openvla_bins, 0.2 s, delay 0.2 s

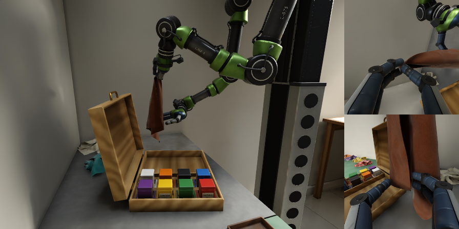R -43 36 914, -66 33 -67, -74 -15 65, 43, tips 0 -31 146, 12 29 147, -12 29 147. L -68 -189 833, -30 21 93, 14 97 -18, 0, tips 0 3 146, 12 -4 147, -12 -4 147. Base. Camera 399, 0 -98 -22

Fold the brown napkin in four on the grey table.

128 128 128 128 128 128 86 128 128 128 128 128 128 128 128 128 128 128 128 128 128 128 0 128 128 128 128 128 128 128 128 128 128 128 128
